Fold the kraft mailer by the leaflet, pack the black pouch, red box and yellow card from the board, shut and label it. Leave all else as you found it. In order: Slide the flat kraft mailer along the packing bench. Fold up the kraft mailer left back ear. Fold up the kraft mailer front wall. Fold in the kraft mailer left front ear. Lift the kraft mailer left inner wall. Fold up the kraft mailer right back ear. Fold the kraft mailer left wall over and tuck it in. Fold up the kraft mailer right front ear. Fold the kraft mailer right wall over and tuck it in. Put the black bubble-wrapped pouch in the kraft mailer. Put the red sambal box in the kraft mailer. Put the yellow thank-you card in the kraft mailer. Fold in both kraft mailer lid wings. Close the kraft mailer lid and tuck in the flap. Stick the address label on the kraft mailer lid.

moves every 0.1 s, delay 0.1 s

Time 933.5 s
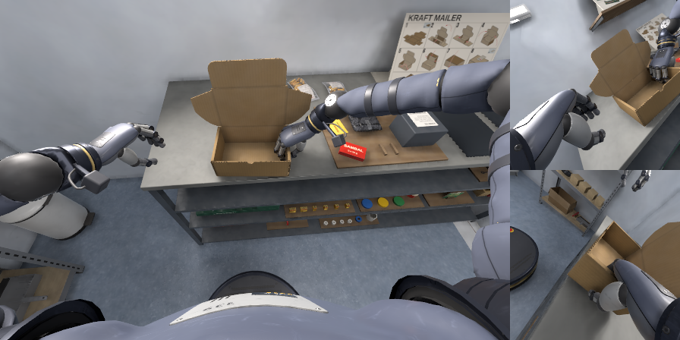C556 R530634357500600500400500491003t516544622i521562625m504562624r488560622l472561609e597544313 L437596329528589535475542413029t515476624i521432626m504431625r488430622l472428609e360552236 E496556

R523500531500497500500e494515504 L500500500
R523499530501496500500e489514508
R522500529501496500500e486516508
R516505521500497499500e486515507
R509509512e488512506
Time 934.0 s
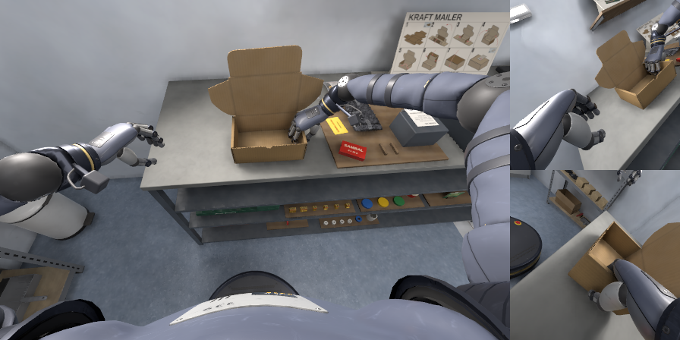C556 R541633372499600500401499484003t516544622i521562625m504562624r488560622l472561609e593551315 L437596329528589535475542413029t515476624i521432626m504431625r488430622l472428609e360552236 E496556

R503506505e494506503
R501502501e499501500
R500500500e500499500
Rt503527485m501494497r500494498
hold
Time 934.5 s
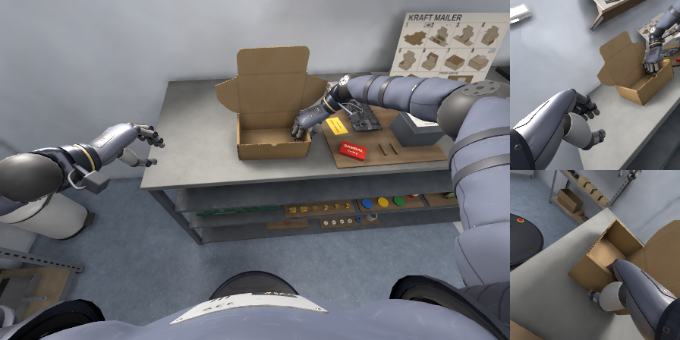C556 R544636376500600500401500483003t516544622i521562625m504561624r488559622l472561609e590555317 L437597329528589535475542413029t515476624i521432626m504431625r488430622l472428609e360552236 E496556

hold
Rr501496498
Rt501514494i499490497m500497499r500498499
Rt499500500i500499500m499500500r499500500
Rt500499500i500501500m500501500r500501500l500502500
Rt500498500i500503500m500503500r500503500l500503500
